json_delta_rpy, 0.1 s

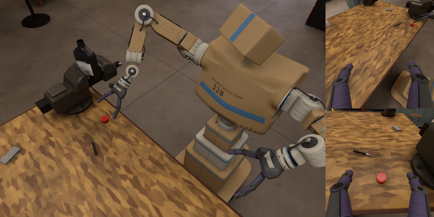R 497 -456 92, 80 -4 -60, -5 -100 0, 126, tips 0 -73 147, 0 74 147. L 438 222 279, 48 -55 -68, -75 -66 1, 126, tips 0 75 146, 0 -74 147. Camera 817 264 962, -46 -45 -77, -70 72 0

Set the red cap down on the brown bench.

{"right": {"position": {"x": -7.1, "y": 2.7, "z": 11.0}}, "left": {"position": {"x": -0.4, "y": 0.2, "z": 0.1}}}
